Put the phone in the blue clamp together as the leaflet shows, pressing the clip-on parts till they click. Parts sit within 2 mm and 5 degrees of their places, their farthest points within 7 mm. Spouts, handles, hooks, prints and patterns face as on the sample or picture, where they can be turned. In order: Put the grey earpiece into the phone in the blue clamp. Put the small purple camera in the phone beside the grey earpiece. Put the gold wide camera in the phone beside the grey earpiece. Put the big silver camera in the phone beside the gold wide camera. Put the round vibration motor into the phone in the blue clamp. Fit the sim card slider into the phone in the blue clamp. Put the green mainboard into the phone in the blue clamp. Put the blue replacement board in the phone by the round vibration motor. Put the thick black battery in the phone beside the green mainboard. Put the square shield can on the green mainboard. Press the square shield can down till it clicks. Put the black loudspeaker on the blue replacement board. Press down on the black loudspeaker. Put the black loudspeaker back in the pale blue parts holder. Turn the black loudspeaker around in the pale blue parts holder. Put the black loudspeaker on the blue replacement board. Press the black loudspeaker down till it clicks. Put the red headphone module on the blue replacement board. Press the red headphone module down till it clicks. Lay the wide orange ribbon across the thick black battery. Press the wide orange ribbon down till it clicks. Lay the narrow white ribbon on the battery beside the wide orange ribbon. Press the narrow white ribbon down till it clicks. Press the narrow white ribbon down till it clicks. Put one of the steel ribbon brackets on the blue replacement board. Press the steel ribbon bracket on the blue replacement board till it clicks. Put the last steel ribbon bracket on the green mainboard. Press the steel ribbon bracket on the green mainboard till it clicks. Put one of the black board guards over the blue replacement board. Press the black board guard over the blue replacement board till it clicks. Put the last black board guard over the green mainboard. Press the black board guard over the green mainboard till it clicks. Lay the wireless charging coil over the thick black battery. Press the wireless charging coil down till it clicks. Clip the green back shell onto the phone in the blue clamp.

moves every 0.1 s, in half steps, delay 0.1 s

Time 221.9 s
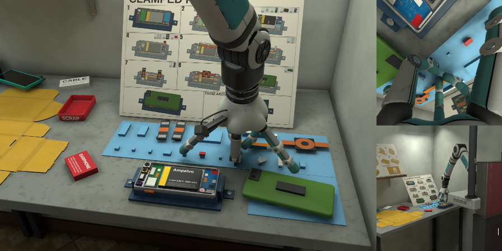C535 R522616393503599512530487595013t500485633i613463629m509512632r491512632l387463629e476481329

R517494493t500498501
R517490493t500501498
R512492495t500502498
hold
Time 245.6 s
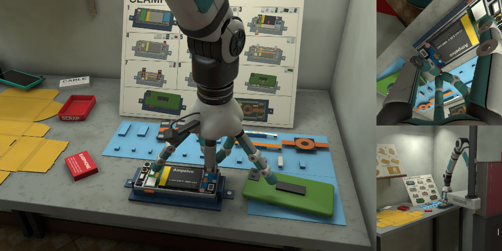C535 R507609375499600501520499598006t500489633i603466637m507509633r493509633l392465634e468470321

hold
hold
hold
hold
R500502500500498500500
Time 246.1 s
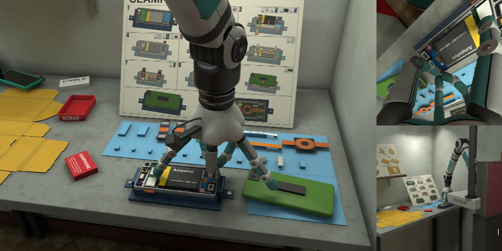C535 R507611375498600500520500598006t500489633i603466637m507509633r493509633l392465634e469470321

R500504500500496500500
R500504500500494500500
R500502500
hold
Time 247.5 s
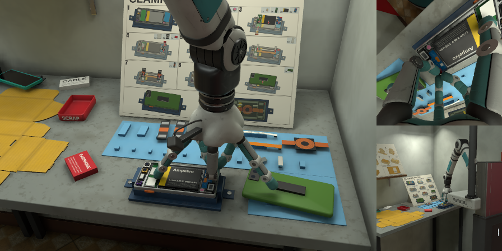C535 R507612375498600500517500599008t500488633i603466637m507509632r492509634l392465634e469471322

Rt500497500m502503500r498502500
Rt500498500
R499492497r499501500
R499480497m500500501
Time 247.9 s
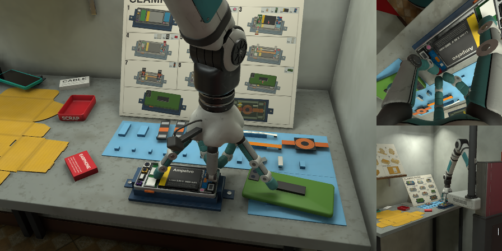C535 R507612375498600500517500599014t500485633i603466637m509512632r490511633l392465634e469471322

R501472503i503499498l498499499
R502468510i506498495l497499497
R506474523501498498500i507498494m499500500r501500500l496499496
R508482540i506499495
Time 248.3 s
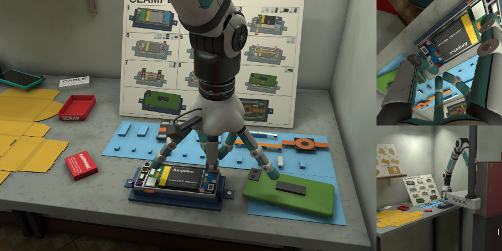C535 R507606377499600500516500599014t500485633i607465634m509512633r490511633l391465633e467469321

R508490545499500497500i504499497
R505494537l497499498
R504496522i502500499
R501498507l496499496
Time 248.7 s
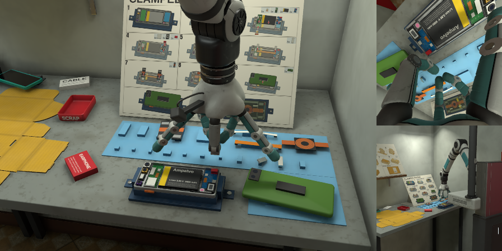C535 R509604386500600500516500599013t500485633i612463629m508512633r491511633l390464632e467472324

Rl497499497
hold
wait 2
R501500498t500497500m502502500r498503500
R501502498t500493500m504505500r496506500
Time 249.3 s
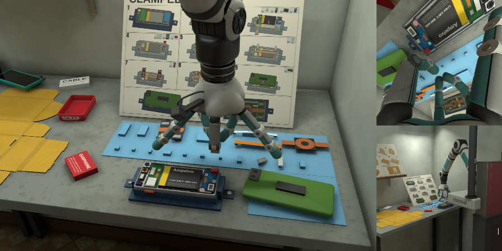C535 R509605386500600500516500599014t500485633i613464629m509512633r491512633l387464629e467472325

Rt500491500m506508500r494508500
R499502497t500489500m507509500r494509500
R499502497t500489500m507510500r493510500
R499502497t500489504m507510504r493510504
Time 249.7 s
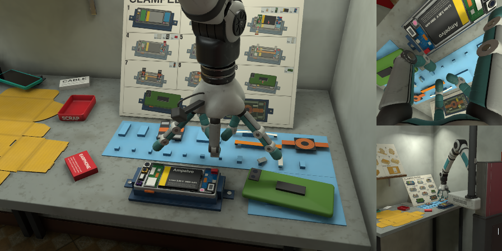C535 R509605386500600500516500599034t500474633i613464629m515520633r485520633l387464629e468472325

R501502498t500490507m507510508r493510508
R501502498t500490510m505507509r495507509
R500502500t500490510m505507509r495507509
R498502499m505507507r495507507
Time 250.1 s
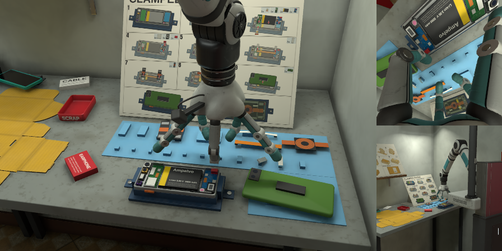C535 R509606386500600500516500599062t500461642i613464629m523531641r477531641l387464629e468473325

R499502497t500496503
R499502497
R499506497
R499510497t500499500
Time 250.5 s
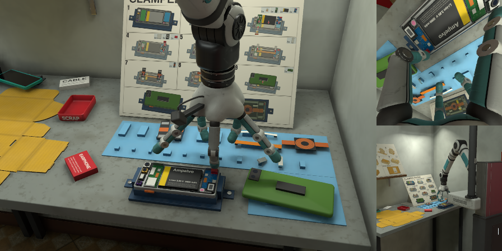C535 R509607386500600500516500599075t500455646i613464629m527537647r473537647l387464629e468473326

R501514498t500499500
R501516498
R501522498t500499501
R501528498
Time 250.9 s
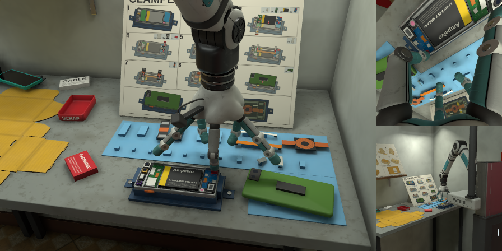C535 R509608386500600499516501599075t500455645i613464629m527537647r473537647l387464629e469474327

R501534498t500498502
R501538498
Rt500497503
R501536498
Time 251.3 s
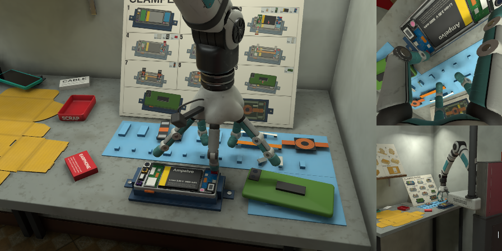C535 R509609386500600496517504599075t500456644i613464629m527537647r473537647l387464629e469476328

Rt500496504
hold
Rt500496505
Rt500495505
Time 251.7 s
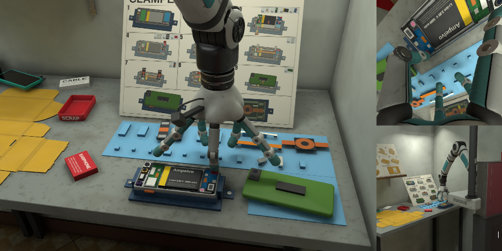C535 R509609386500600495517505598075t500456645i613464629m527537647r473537647l387464629e469476328

hold
hold
R499526497
R499516497t500494503
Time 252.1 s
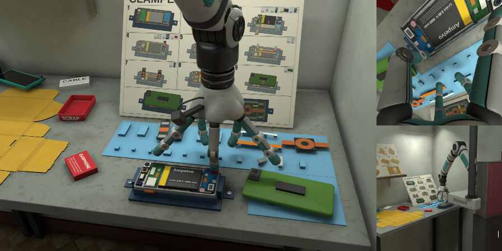C535 R509609386500600495517505598075t500456647i613464629m527537647r473537647l387464629e469476328

R499504497
R500492496t500494502
R502482496
R505476498t500498500
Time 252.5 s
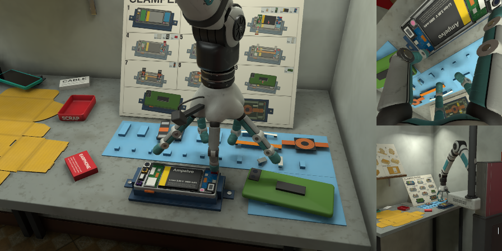C535 R509608386500600498516502599078t500451649i613464629m527537647r473537647l387464629e468475327

R511478506t500503498
R517486511t500504498
R514494508t500503498
R506498501
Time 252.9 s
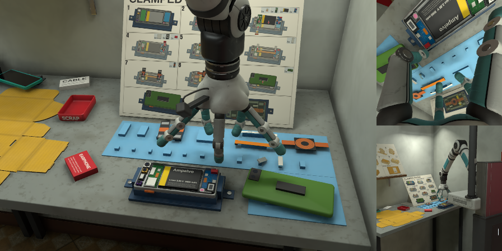C535 R512604388500600500516500599076t500453647i613464629m527537647r473537647l387464629e469474325

hold
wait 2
R504500500t500504497m498497497r502497497
R512500504500502500500t500508493m496494493r504494493
R521500511t500510490m494492490r506492490
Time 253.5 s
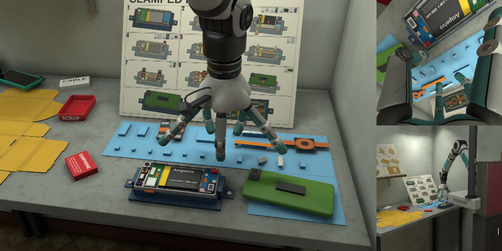C535 R513604389500600500516500599072t500456645i613464629m526535645r474535645l387464629e469474326

R528502515500502500500t500511489m494491489r506492489
R535502519500504500500t500510492m494491492r506492492
R541502522500506500500t500509496m494491496r506492496
R545502526503506499500m494492499r507491499
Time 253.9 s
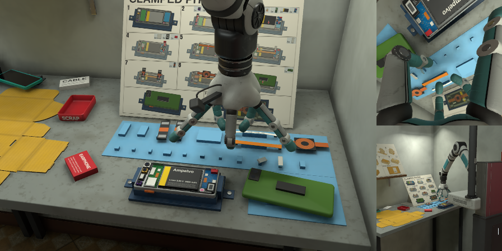C535 R518604392500600499518501598048t500468634i613464629m519526634r481526634l387464629e472478328

R546502524501504498500m494492500r506491500
R542502523500504500500t500503499m496495499r503495499
R537504520500504500500t500505499m496495499r503495499
R530508516t500506500m497496499r503496499
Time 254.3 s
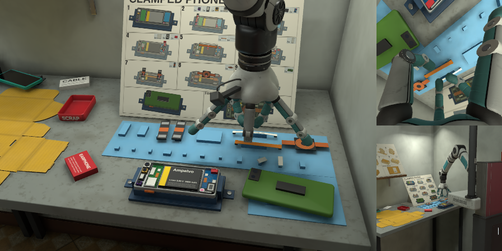C535 R528605398500600500522500598029t500474633i613464629m513517633r487517633l387464629e477484331

R521512511501502498500m498497500r503497500
R512518507t500504500
R508522502r501500500
R503518499t500503498i499500501m498497498r502497498l501500501
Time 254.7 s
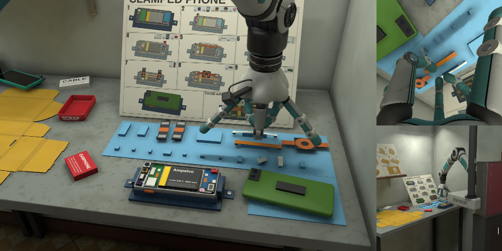C535 R533609401500600500524500597019t500481632i613464629m510513633r490513633l387464629e480491334

R501512498t500501500i500499500m499500500r500499500l499500500
R498506499m499499499r500499499
Rt500504498i498500502m498497498r502497498l503501502
Rt500500501i500500499m501501500r500501500l501500500
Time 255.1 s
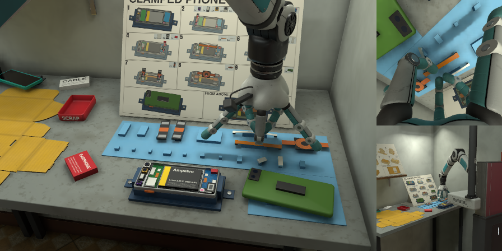C535 R533611401500600500524500597016t500482632i612463629m509512632r491512632l387464629e481492334

Rt500501501i501500499m501501501r499502501l498499498
Rl496499496
Rm501501501r499501501
Rl497499497
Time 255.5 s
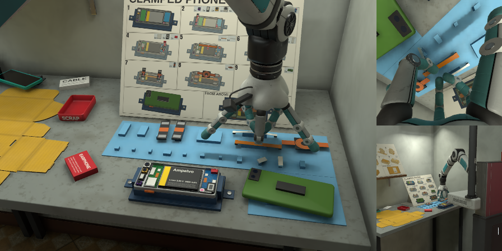C535 R533611401500600500524500597015t500484633i613463629m509512632r491513632l389464631e480492334

hold
R499502497
R499512497
R499524497
R498526499
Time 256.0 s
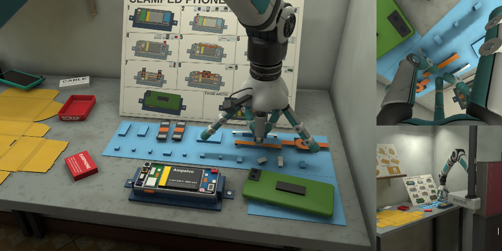C535 R533613401500600500524500597016t500484633i613463629m509513632r491513632l389464631e481492334

R498522499
R499512497
hold
hold
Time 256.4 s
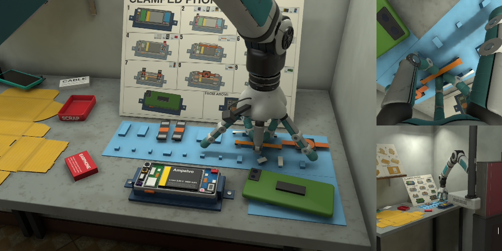C535 R533618401500600500524500597016t500484633i613463629m509513632r491513632l389464631e482495336

hold
Rt500502500m499499500r501499500l499499499
Rt500505500m497496500r503496500
Rt500505500
Rt500501500m499500500r500499500l499500499
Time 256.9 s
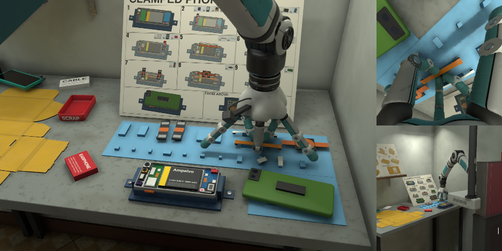C535 R533618401500600500524500597011t500487633i613463629m508511633r492511633l388463630e482495336

Rt500501498i497501503m499499498r501499498l501501501
Ri495502505l503501503
Rt500502499i494502505m499498499r502498499l503501503
Ri496501503r501498499l502501502
